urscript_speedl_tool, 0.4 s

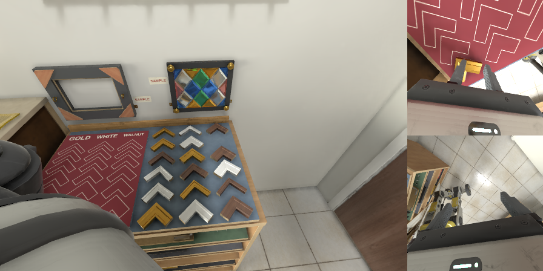R 440 185 -107, 0 100 0, 82 0 -57, 110. L -464 461 227, 6 99 8, 77 0 -63, 40. Base. Head 35 43. Camera 545, 0 68 73, 100 0 0

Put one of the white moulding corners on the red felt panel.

speedl(in_tool([0.000, 0.000, 0.000, 0.00, 0.00, 0.00]), a=5) # right
rq_move(0) # right
speedl(in_tool([0.184, 0.123, 0.008, -0.01, -0.04, -0.02]), a=5) # left
rq_move(73) # left
set_base([0.000, 0.000, 0.000])
set_head([0.00, 0.00])
